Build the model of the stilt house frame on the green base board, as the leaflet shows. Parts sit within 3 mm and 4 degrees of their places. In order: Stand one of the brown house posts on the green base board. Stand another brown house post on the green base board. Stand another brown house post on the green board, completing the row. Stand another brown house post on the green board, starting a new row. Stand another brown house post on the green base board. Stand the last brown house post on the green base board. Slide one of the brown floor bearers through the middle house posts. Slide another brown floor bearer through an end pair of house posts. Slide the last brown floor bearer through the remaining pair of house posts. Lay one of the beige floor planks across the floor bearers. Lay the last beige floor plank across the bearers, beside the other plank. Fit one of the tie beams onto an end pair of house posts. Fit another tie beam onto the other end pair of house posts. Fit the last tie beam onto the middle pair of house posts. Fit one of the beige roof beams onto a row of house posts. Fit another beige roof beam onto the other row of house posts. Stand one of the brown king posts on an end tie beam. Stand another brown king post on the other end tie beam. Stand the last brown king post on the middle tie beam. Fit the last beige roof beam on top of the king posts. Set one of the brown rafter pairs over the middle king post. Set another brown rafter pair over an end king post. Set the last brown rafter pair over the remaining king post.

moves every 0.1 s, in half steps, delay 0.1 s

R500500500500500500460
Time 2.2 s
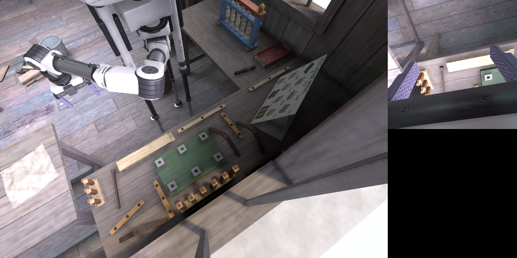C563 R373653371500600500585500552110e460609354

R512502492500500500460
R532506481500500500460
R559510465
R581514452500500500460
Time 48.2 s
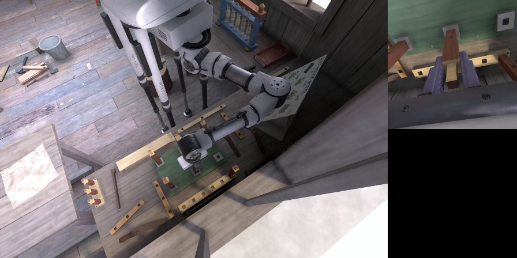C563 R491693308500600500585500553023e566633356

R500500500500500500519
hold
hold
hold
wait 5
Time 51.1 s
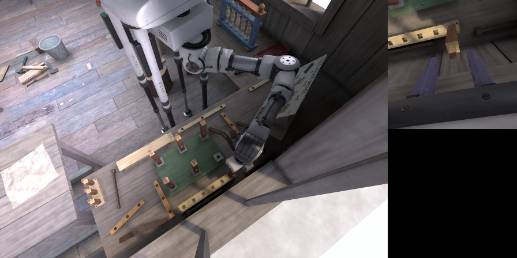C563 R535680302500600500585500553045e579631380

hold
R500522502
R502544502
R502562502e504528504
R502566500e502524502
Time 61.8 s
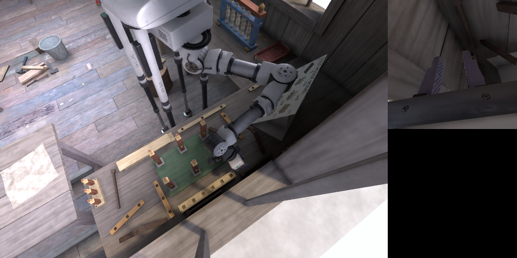C563 R545687308557582492469531590032e576626374

R510386486e480394516
R520384484502502498500e484420520
R524386486504508496500e488440524
R528386493504508494500e489448528
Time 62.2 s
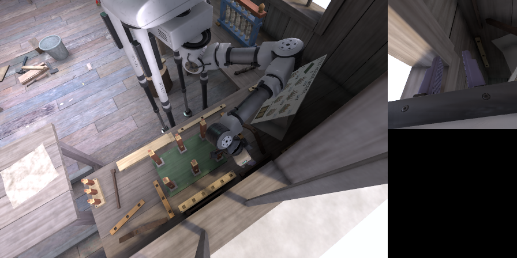C563 R549663305558581491472530591032e573608379

R528392499504504494500e488452524
R528426509502478498500e486466506
R526466514500454500500e486482486
R520508512500454500500
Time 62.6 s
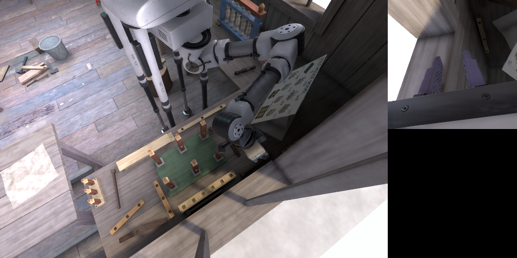C563 R555648307559581503457528586032e571601381

R512528508498470500500
R506526504498486500500
hold
hold
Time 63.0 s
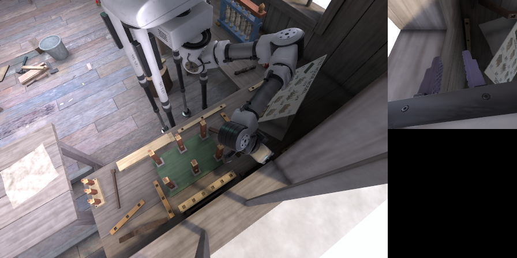C563 R556652308559581508449529581032e571603378

hold
B499499501
B496496503
B492492506
B489487510
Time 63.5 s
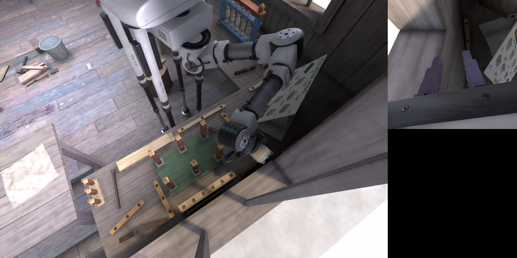C563 R555652309558581509448529581032e569603379

B485482514
B482477518
B478473521
B475470524
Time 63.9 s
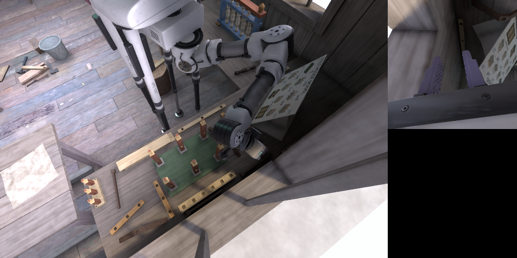C563 R551652313558581511445529578032e562603384

B472467526
B470463529
B468460531
R498500500 B466458533
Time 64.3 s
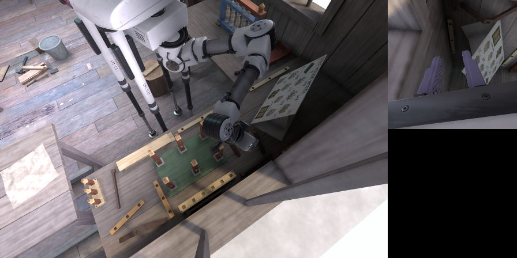C563 R543652321557581516438529573032e548603393

B464456534
B463454535
B463453536
B463453537
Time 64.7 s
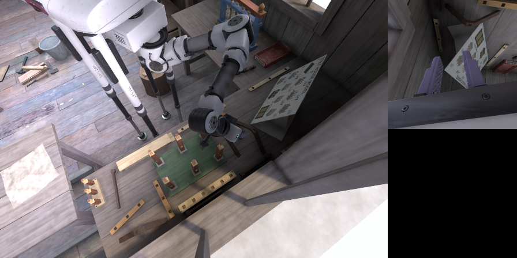C563 R532652329555581522431529567032e530603401

B462453537
B462453537
B463454536
B464456535
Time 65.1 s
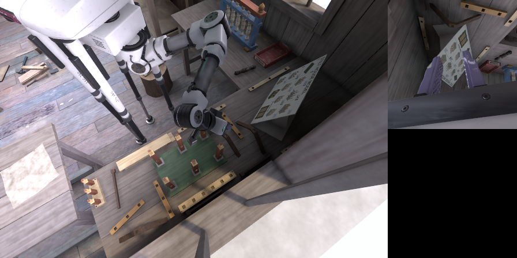C563 R520652336552581527425529559032e510603407

B465458533
B467460532
B470462530
B472465527
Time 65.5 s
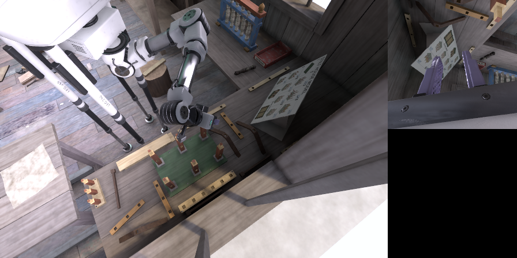C563 R509652342550581532419529552032e493603412

B474469524
B477473521
B481477518
B484481515
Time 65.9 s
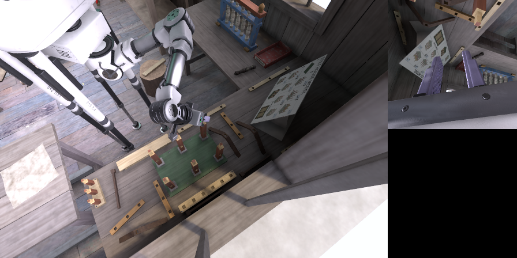C563 R501652345548581535416529547032e481603413

B488485512
B492490508
B496494504
hold
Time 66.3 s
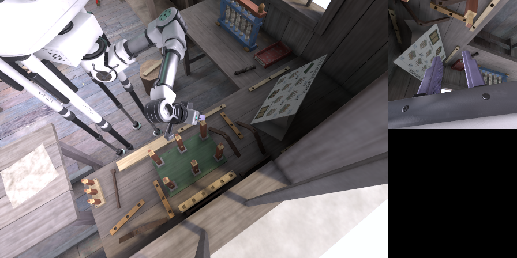C563 R498652345547581537415529544032e476603414

hold
hold
hold
hold
R514496490500504500500
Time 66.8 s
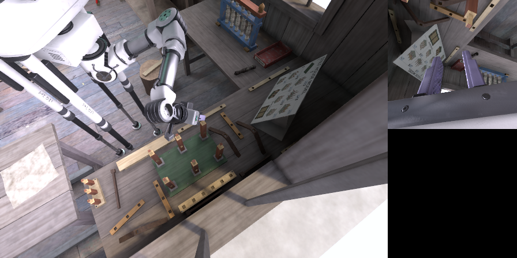C563 R498652345547581537415529544032e476603414

R530498479500510500500
R553522465500518500500
R569548455500522500500e514530476
R579564447500526500500e515534472
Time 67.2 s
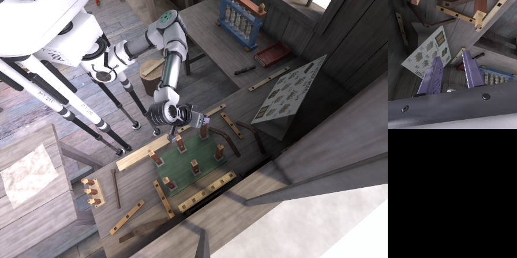C563 R506654340549581532419528551032e477606410

R581566446500528500500e515536470
R581566444500528498500e515540468
R581566444500528498500e515544468
R581566444500528500500e513548466
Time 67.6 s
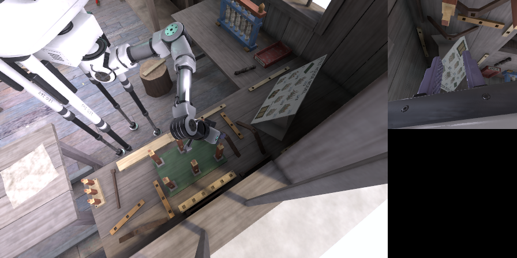C563 R522668329554581524430528566032e480614403

R579568445500528500500e511548464
R573574447500526498500e509550464
R565582449500522498500e507552460
R553592455500516500500e505560460
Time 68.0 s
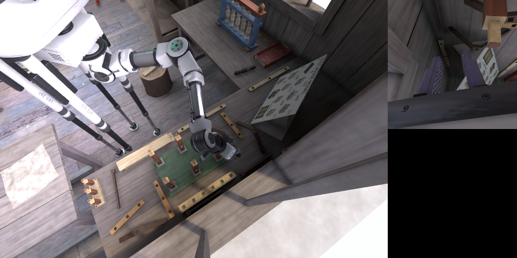C563 R538683318557581514443527577032e482625395

R543600461498512500500e503562460
R531606467e499564462
R523608470e497566456
R517606472e491564458
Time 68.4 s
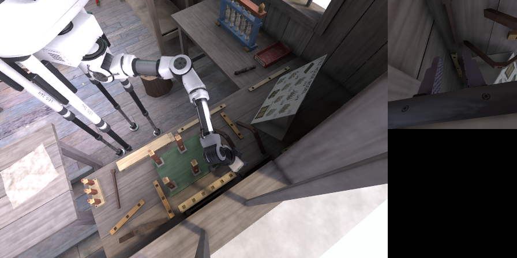C563 R546705311558581510448527581032e482638386

R514600474e489564454
R512582480e487552466
R508558486e488536476
R504528492
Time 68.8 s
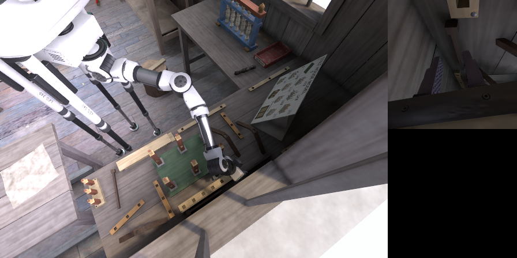C563 R548724306558581510447527581032e480649378

R500512496
hold
hold
hold
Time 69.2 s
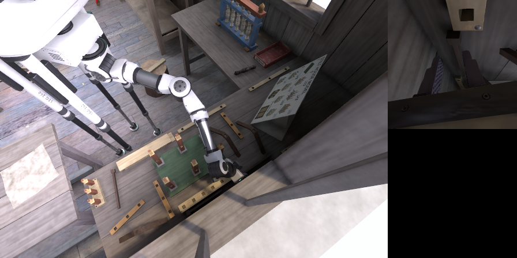C563 R549726306558581510448527581032e479650377

hold
R502500500
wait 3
R502522502
R502544502
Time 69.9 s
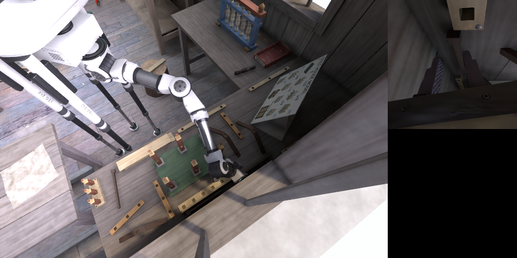C563 R549727306558581510448527581032e479651377

R504552498
R504538492
R502522494
R502506496500500500500
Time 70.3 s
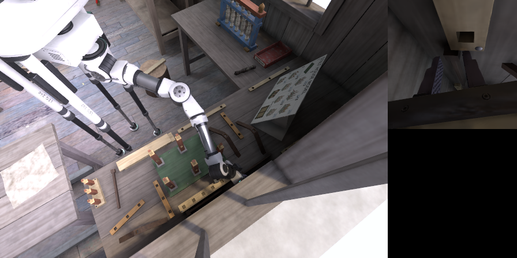C563 R550736305558581511447527581032e477656374

hold
R500502500500500500468
hold
hold
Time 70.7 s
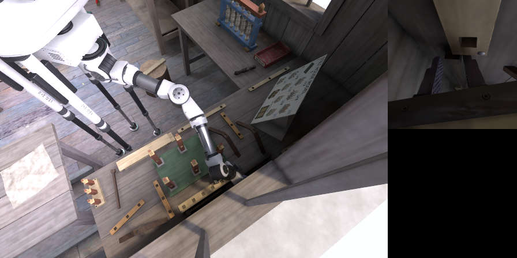C563 R550736305558581511447527581032e477656374

hold
hold
R502502500
hold
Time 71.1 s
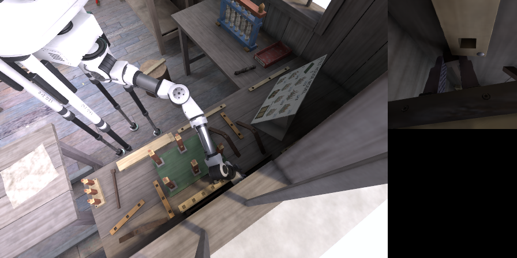C563 R549736305558581511447527581021e477656374

hold
R496478506e510480510
R492452514e517462528
R486422520502500502500e521448538
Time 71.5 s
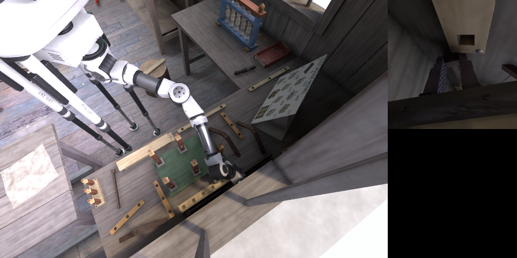C563 R549730307558581511447527581021e479652377

R480406526504498504500e519440540
R474396526506498504500e515432540
R470392525508500506500
R464392525512500508500
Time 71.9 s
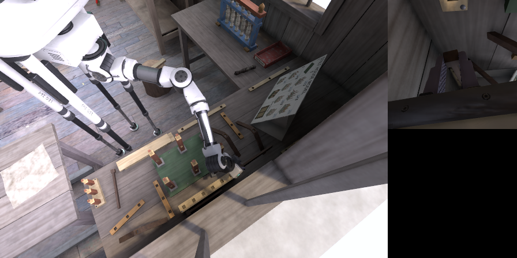C563 R544711311556582513447523582021e482639386

R462394525514500508500e502434516
R458396523516500508500e496428512
R456394523516498510500
R456396523516498510500
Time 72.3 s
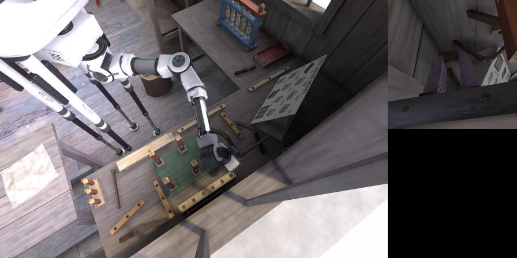C563 R536689316551584521446511583021e482626389

R460404521516500510500
R468422517514500508500e490454498
R476444512510500506500e490460496
R486470506e496482496
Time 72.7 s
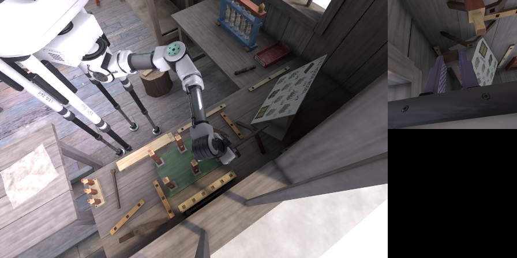C563 R529672320546584529446501584021e480616390

Re500498498
R500500500
hold
B500501501
B498504507
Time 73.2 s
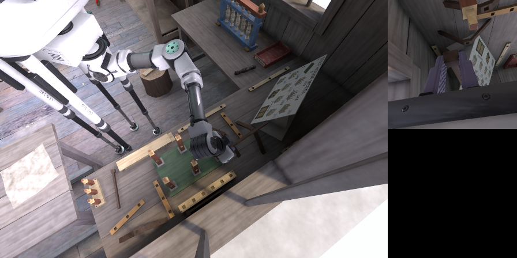C563 R528671320545584529446500584021e480616390

B493509520
B487515535
B482521548
B478526559
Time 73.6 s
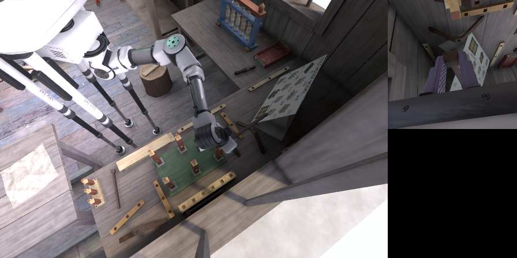C563 R533671338543584533440500580021e479616409

B474530567
B472532572
B472532574
B473531573
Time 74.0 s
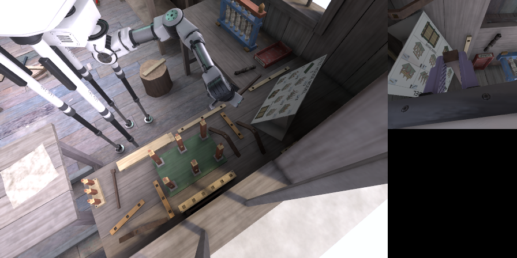C563 R539671401535584541424500565021e472616454

B474529568
B477526561
B481522551
B486517538
